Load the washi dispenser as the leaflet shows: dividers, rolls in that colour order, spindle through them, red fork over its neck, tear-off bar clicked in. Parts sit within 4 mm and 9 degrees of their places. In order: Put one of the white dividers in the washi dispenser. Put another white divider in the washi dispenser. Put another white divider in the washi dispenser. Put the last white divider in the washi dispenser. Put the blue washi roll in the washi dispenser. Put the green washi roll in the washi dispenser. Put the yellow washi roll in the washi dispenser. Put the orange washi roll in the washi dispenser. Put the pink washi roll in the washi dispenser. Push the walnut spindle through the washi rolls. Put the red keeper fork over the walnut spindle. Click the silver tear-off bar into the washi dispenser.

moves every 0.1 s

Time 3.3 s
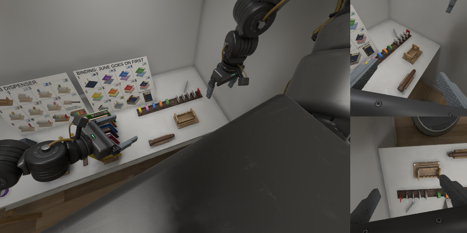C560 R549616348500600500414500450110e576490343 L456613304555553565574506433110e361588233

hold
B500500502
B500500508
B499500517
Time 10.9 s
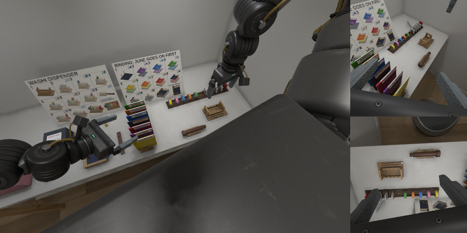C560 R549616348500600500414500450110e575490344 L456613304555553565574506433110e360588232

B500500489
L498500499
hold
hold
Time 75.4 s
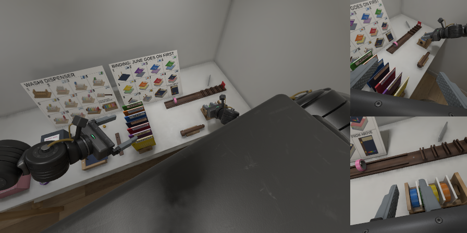C560 R549679374471560575593500536038e622597317 L456613303555553565574506433110e361588232

R442500514
R443500514
R443500513499500500500
R443499514
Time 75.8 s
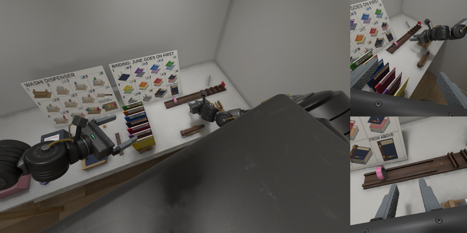C560 R528679379471560574593500536038e607609321 L456613304555553565574506433110e360588233

R443500514
R446504513499501500500
R457514510
R472522506
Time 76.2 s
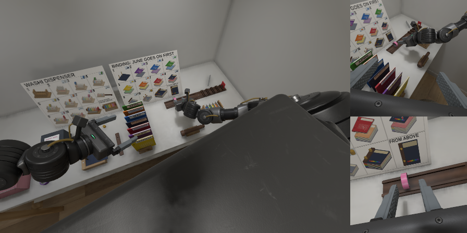C560 R506682385472561574594500535038e590619324 L456613303555553565574506433110e361588232

R487521502
R496514500
R501507499
hold
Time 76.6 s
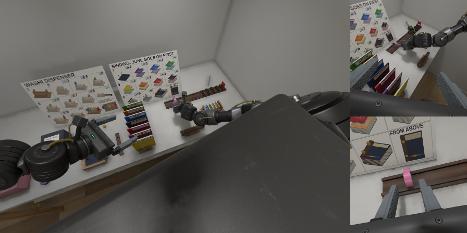C560 R503687385472561574594501535038e584622323 L456613304555553565574506433110e360588232

hold
hold
R499507503
R498515506500499499500
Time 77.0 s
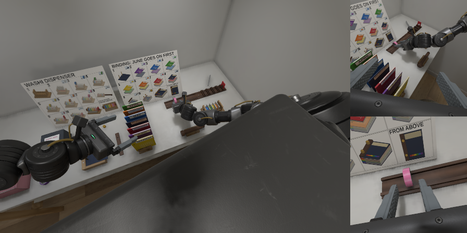C560 R503689386472561574594500535038e584622323 L456613304555553565574506433110e360588233

R497518507
R497516506
R498510504
hold
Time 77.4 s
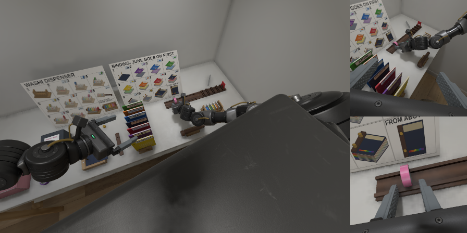C560 R502695388472561574593500536038e580624322 L456613303555553565574506433110e361588232

R500500500
R500500499500500500462
hold
hold
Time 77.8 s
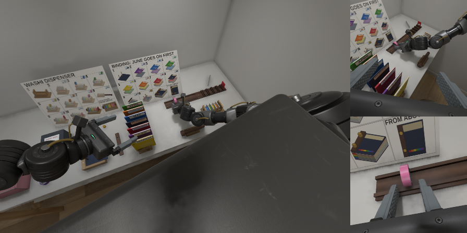C560 R502695388472561574593500536031e579624322 L456613304555553565574506433110e360588232

hold
hold
hold
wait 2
R500486500
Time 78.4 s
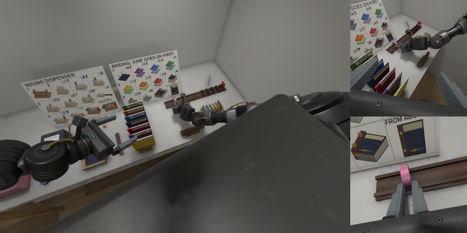C560 R502695388472562574593500536013e579624322 L456613304555553565574506433110e360588232

R503471500
R513459498
R526458495
R541468492501500501500
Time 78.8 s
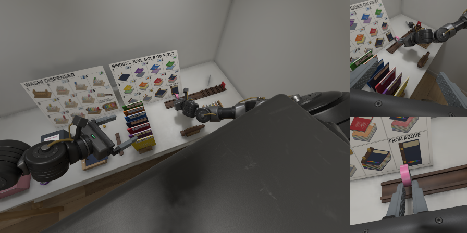C560 R507681387472562574593500536013e590618325 L456613304555553565574506433110e361588232

R552482489
R557494487
R560499487501500500500
R559502487
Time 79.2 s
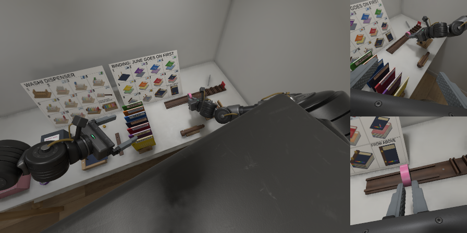C560 R529676382471561574593500536013e609607322 L456613304555553565574506433110e360588232

R559502487
R559501487501500500500
R559500487
R559501488501500501500
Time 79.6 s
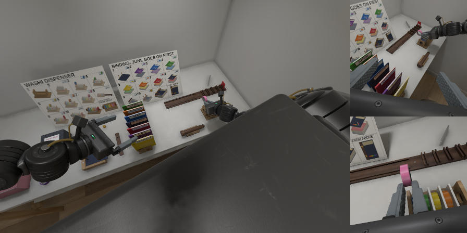C560 R553677377471560575593500536013e623595318 L456613304555553565574506433110e360588232

R558502488
R552503488
R542505490501501500500
R525507495
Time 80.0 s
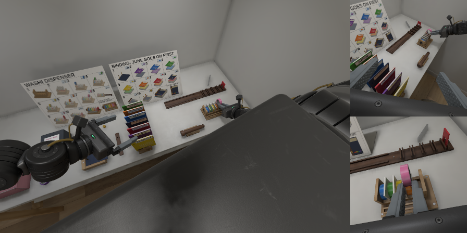C560 R574678372471559575593501536013e630585315 L456613304555553565574506433110e360588232

R511508498
R502506500
hold
hold
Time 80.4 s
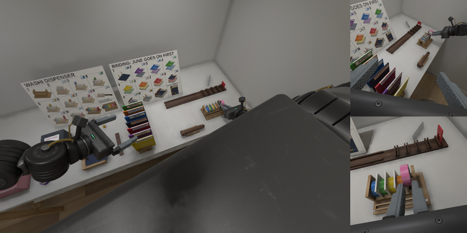C560 R577680372471559576594500535013e630587314 L456613303555553565574506433110e360588232

hold
R500504499
R500510499
R500517500
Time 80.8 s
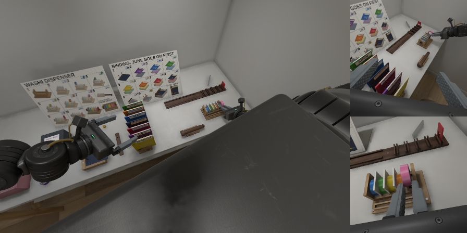C560 R577683372471559576593500536013e630588313 L456613304555553565574506433110e360588232

R500522500
R500521501
R500516501
R500509501
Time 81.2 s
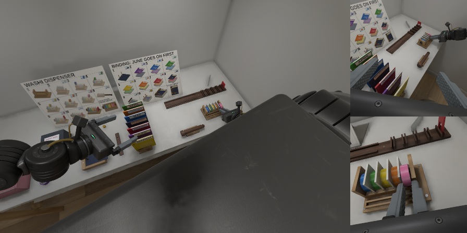C560 R577690372471559576593500535013e627595311 L456613303555553565574506433110e360588232

hold
hold
R500500499499499499500
hold
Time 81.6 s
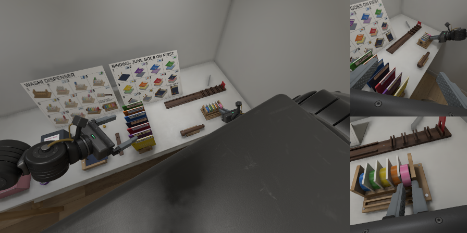C560 R577691372471559575593500536013e626595311 L456613304555553565574506433110e361588232

hold
hold
R500500500500500500511
hold
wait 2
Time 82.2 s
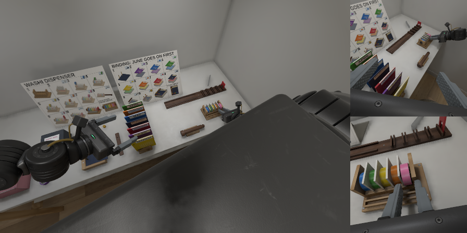C560 R577691372471559575593500536024e626595312 L456613304555553565574506433110e360588232

hold
hold
hold
hold
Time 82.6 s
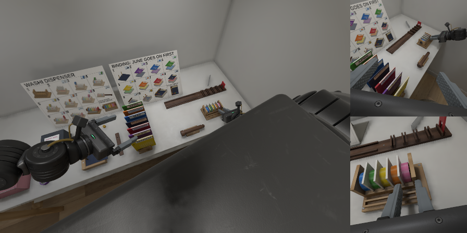C560 R577691372471559575593500536024e626595312 L456613304555553565574506433110e360588232

hold
R501488497
R501475494500500500532
R497469489499498496500
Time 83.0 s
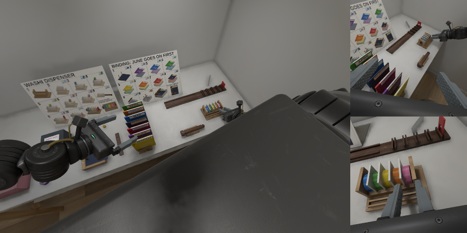C560 R577686371471559575593500536024e628591312 L456613303555553565574506433110e360588232

R490471485498495492500
R482480483497492488500
R477491484496491486500
R475498484496490485500
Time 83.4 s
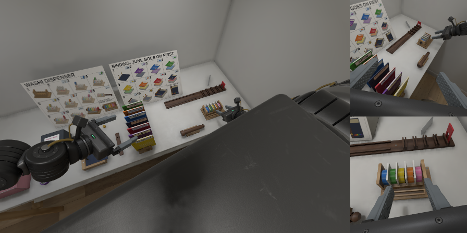C560 R571678365474566570589488545056e631584315 L456613304555553565574506433110e360588233

R476499484496490484500e494502509
R476499484495489484500e492504509
R475499484495489484500
R475499483495489484500
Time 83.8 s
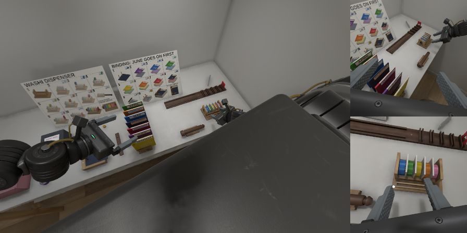C560 R561678358480576562576472558056e628586318 L456613303555553565574506433110e360588232

R475499483496489485500
R475499484497489485500
R475500483497489485500
R473500483497488485500
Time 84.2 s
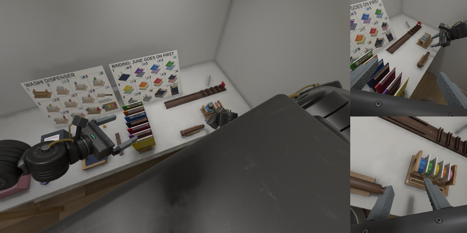C560 R551677351488582556558460571056e623593319 L456613304555553565574506433110e360588232

R473501483497487485500
R473501482497486486500e477520510
R473502482498486487500e472515518
R472502482498486488500e469513521
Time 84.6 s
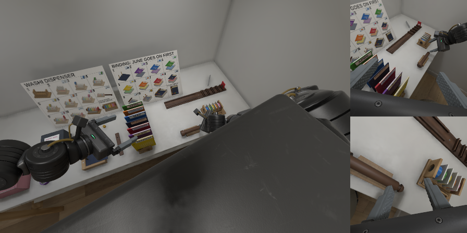C560 R540678345495586551535453581056e614600324 L456613304555553565574506433110e360588233

R471503482499485488500e471517512
R471504481499484488500e474523501
R472505482499484489500e475526496
R472506480498484489500e474525494
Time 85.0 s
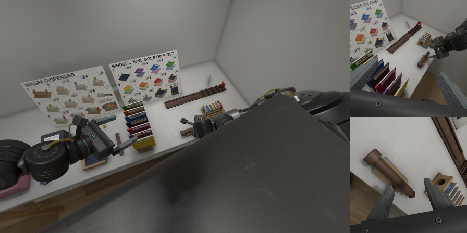C560 R529679337498587550508451587056e602608327 L456613303555553565574506433110e361588232

R472505482499484490500e473523495
R471505482499484490500e471522494
R472506484500484490500e474525486
R475509485499486491500e478525481
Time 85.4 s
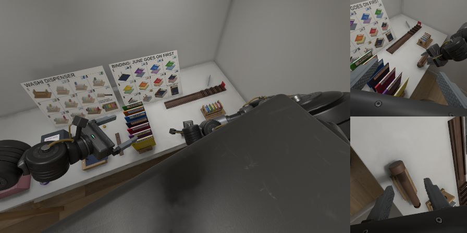C560 R517681330499587549481452586056e591618324 L456613303555553565574506433110e361588232

R481512488499489493500e482521483
R489511492500493496500e488512491
R496509497
R499505500
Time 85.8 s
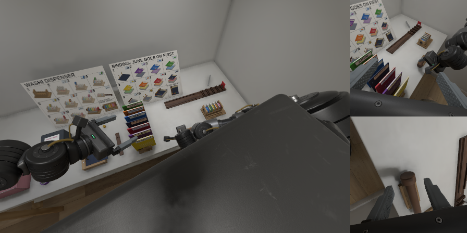C560 R512686327500587548468454583056e585624320 L456613304555553565574506433110e361588233

hold
hold
hold
R501506503500500500488
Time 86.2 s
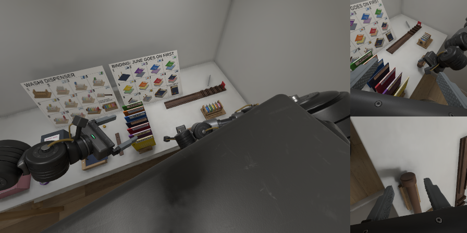C560 R511686327500588548469454583056e585624320 L456613304555553565574506433110e361588232

R501513506e498501500
R501518509
R500519509499500500500
R500517509
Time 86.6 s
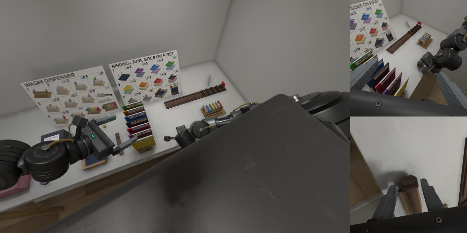C560 R512692330500588548468454583044e583623322 L456613303555553565574506433110e360588232

R500514507
R500508504
hold
hold
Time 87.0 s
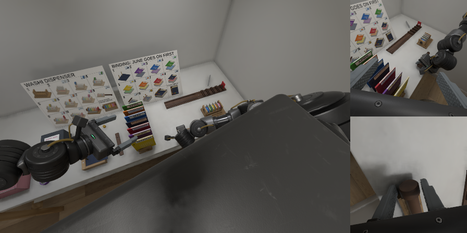C560 R512696332500588548468455583044e582622324 L456613304555553565574506433110e361588232

R500500500500500500460
R500500500500500499460
R500500500500500500460
R500500499500500500460
hold
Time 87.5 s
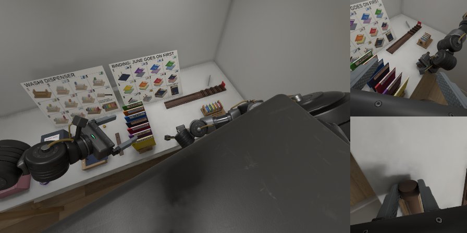C560 R512696332500588548468455583034e582622324 L456613304555553565574506433110e361588232

hold
hold
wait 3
R500490500e503506489
R500482504e507511479
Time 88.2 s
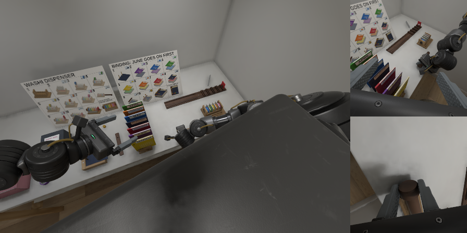C560 R512695332500588548468455583034e582623323 L456613303555553565574506433110e361588232

R499483520e505510482
R499492536e498503497
R498497548e491493516
R498501549e490487525
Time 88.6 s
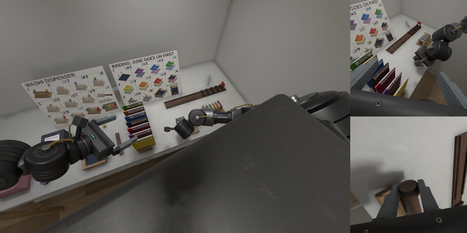C560 R511691342500588548468455583034e581624321 L456613304555553565574507433110e360588233

R500505541e493484527
R502508528e496483524
R504507515e498485519
R503505506e499489513
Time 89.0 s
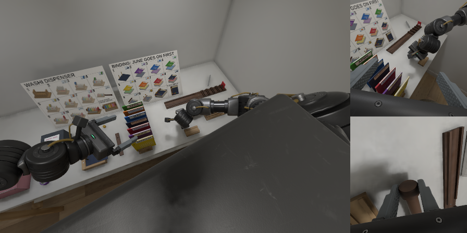C560 R511694357501588548468455583034e579618330 L456613303555553565574506433110e361588232

R502503501e500495506
hold
hold
hold
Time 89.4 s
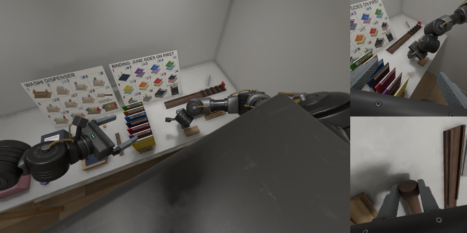C560 R512694357500588548468455583034e579616332 L456613304555553565574506433110e361588232

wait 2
R506500502
R513500504
R517499506
R518499507
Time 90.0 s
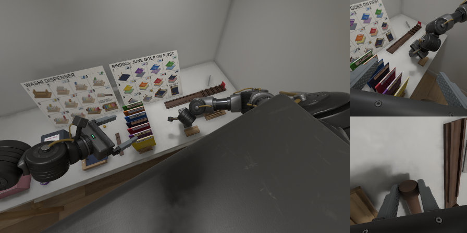C560 R516694359500588548468455583034e583614333 L456613304555553565574506433110e361588232

R519499508501499500500
R522500508
R526499510
R529499511
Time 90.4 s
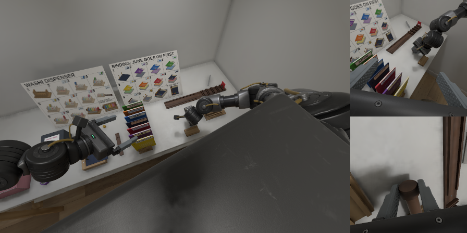C560 R525694362500587548468454583034e590608336 L456613304555553565574506433110e361588232

R532499512
R532500512
R530500511
R527499510
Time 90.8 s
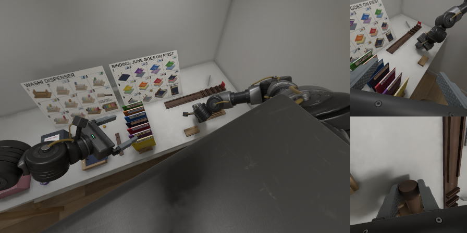C560 R537694367500588548468454583034e598601337 L456613303555553565574506433110e360588232

R523499508
R517499506
R514500505
R511500504
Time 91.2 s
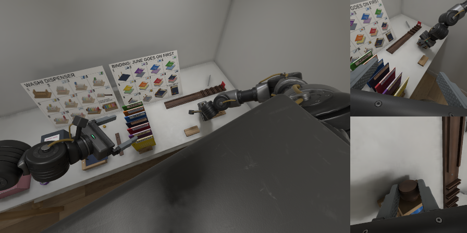C560 R544694370500588548468454583034e603597336 L456613303555553565574506433110e361588232

R508500502
hold
hold
R501500499500500499510
R502500499
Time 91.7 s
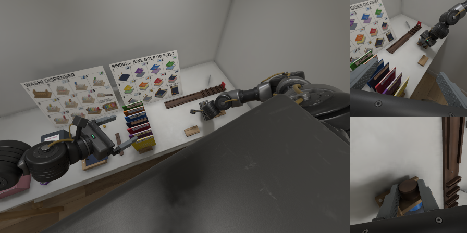C560 R547694371500587548468454583034e604596336 L456613303555553565574506433110e361588232

hold
hold
R501500499
hold
hold
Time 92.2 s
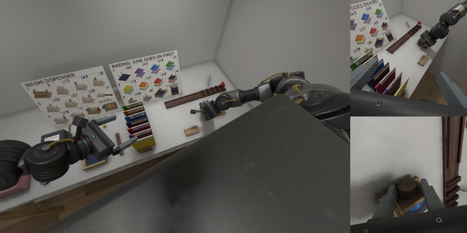C560 R547694371500587549468454583044e604596336 L456613303555553565574506433110e361588232

R499488496
R498475491
R497462489500501501500
R499459491500503503482
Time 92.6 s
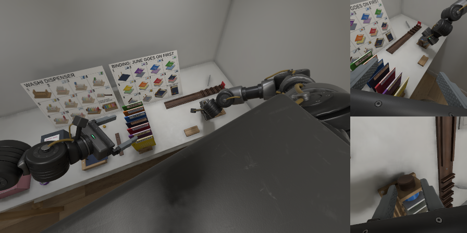C560 R546685368500587549468454583044e607592336 L456613304555553565574506433110e360588232

R505468501500506507500
R512481512500510511500
R517493520500513513500
R518498523501514514500
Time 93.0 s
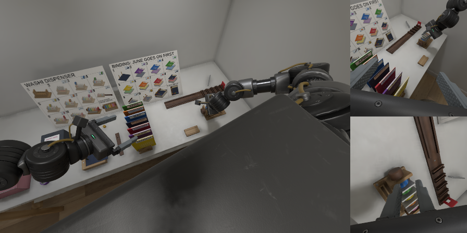C560 R550676371494587549485451586026e614585335 L456613304555553565574506433110e361588232

R519500525501513515500
R518500525501513515500
R518499525501513515500
R518500524501513515500
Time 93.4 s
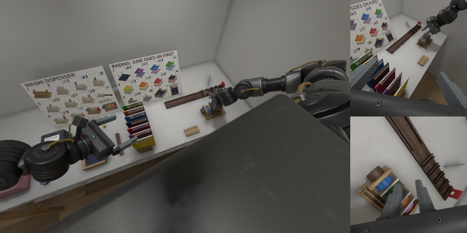C560 R556676380487585551509449586026e620580332 L456613304555553565574506433110e360588232

R519500525501513515500
R518501524501513515500
R518501525501513515500
R519501525501513514500
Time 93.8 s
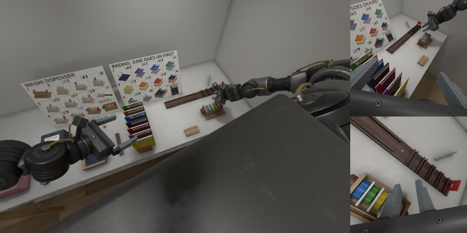C560 R564677390480581555535453581026e622579330 L456613303555553565574506433110e360588232

R519500525501514514500
R519500525501514515500
R519500525501513515500
R519500525501513514500
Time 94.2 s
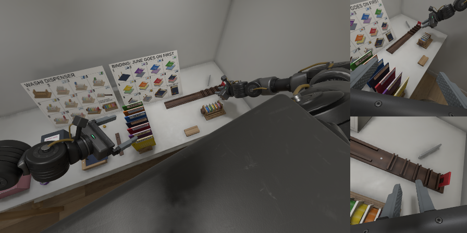C560 R572677402474575561561464570026e623580329 L456613304555553565574506433110e361588232

R519500524501513514500
R519500525501514515500
R519500524501513514500
R520500525501514514500
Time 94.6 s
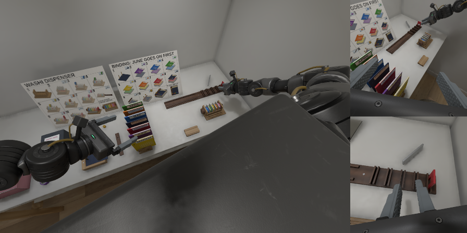C560 R579677411471569566577476559026e622583328 L456613304555553565574506433110e360588232

R520500525501513514500
R520501525501513515500
R518503522501512513500
R514505518501510510500
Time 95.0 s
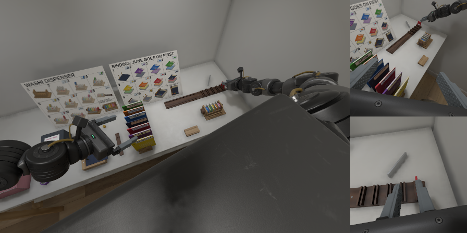C560 R588678422471562573591495541026e618589328 L456613303555553565574506433110e360588232

R509507511501507506500
R504508505
R501506500
R500502499500500500500
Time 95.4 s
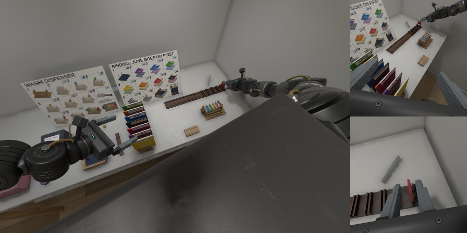C560 R590681425472560575593500536026e615594328 L456613303555553565574506433110e361588232

hold
hold
hold
R498505504
R496510507
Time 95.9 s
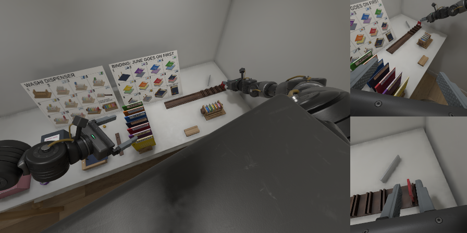C560 R590681425472560575593500536026e614595329 L456613304555553565574506433110e360588232

R495513508
R496511508
R498507505
R499502502500500500500
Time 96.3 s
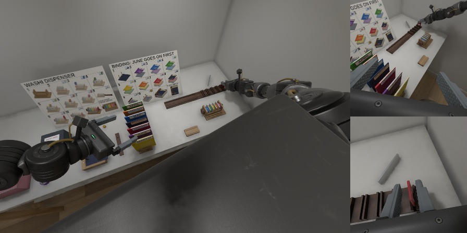C560 R589686428472560575593500536026e608600330 L456613303555553565574506433110e361588232

hold
R501499499500500500474
hold
R500500500
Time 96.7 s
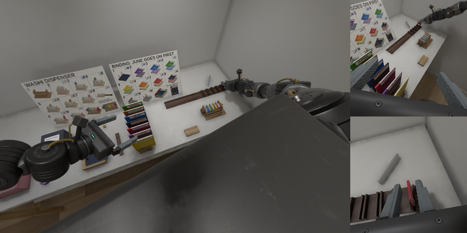C560 R589686428471560575593500536022e608600331 L456613304555553565574506433110e360588232

hold
hold
hold
hold
hold
